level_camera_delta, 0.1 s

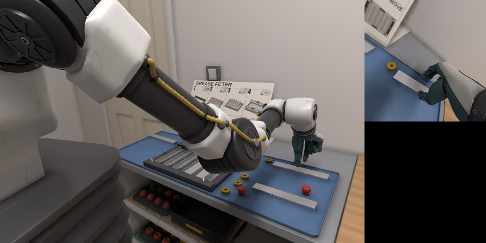R 364 383 695, 0 100 0, 65 0 76, 31, tips 15 24 124, 24 70 125, 6 70 125, -10 41 66, -21 40 59. Base. Camera 1284, -2 30 95, 100 7 0

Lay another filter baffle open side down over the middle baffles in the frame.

R500508501500500500504t500497500i500503500m500502500r500500500l500500500 B500500500
